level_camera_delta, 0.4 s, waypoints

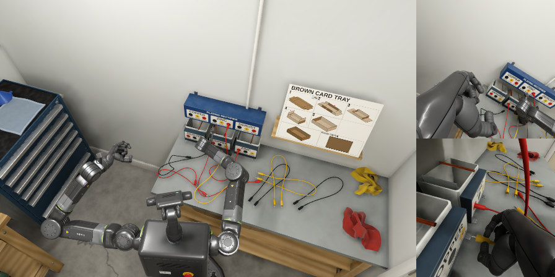R 82 1563 1030, 12 89 43, 91 7 -40, 1, tips 18 35 106, 20 56 108, 7 45 62, -10 43 55, -22 42 50. L -377 1231 822, 87 43 25, 27 0 -96, 24, tips 17 -20 106, 16 -75 108, 6 -43 74, -10 -40 66, -21 -39 60. Base. Camera 1602, -1 81 59, 100 1 0

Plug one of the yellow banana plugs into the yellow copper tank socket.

R506502510498497500499t501508496i501492496m500499501r500500501l500500500 L501500499500500500499t500500500i500500500m500500499r500500500l500500500 B500500500
